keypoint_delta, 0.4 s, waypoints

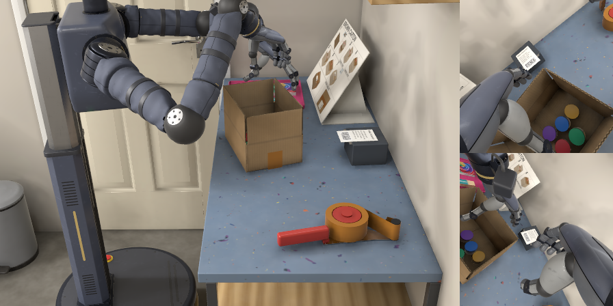R 80 528 1427, 7 100 6, 78 -9 62, 60, tips 15 9 125, 21 84 125, 4 84 125, -12 85 121, -27 87 109. L 98 643 1578, -18 98 -10, -98 -16 15, 96, tips 15 28 114, 21 -120 115, 4 -120 117, -13 -121 113, -28 -113 96. Base. Camera 889, -2 49 87, 100 4 0

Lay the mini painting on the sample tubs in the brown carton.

R502500501499498503493500497t500500500i500501500m500500501r500499500 L512508607518510478514498574t500491505i500509506m500509506r500509506l500505504 B500500500
